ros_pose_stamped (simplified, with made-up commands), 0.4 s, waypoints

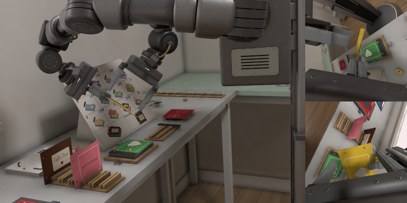R 434 64 217, 54 35 -76, 64 41 65, 110. L 504 55 218, -65 -41 -64, 54 34 -77, 1. Base. Camera 42 1255 499, 24 -94 -24, -97 -23 -8
right_pose: {position: {x: 0.4340, y: 0.0644, z: 0.2173}, orientation: {x: 0.452, y: 0.823, z: 0.302, w: 0.164}}
right_gripper: {position: 0.1096}
left_pose: {position: {x: 0.5041, y: 0.0547, z: 0.2177}, orientation: {x: -0.437, y: -0.793, z: 0.372, w: 0.205}}
left_gripper: {position: 0.0013}
base: {forward: 0.0000, left: 0.0000, turn_left: 0.000}

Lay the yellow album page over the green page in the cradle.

right_pose: {position: {x: 0.4487, y: 0.0714, z: 0.1966}, orientation: {x: 0.453, y: 0.824, z: 0.298, w: 0.162}}
left_pose: {position: {x: 0.5040, y: 0.0551, z: 0.2177}, orientation: {x: -0.437, y: -0.793, z: 0.372, w: 0.204}}
left_gripper: {position: 0.0003}
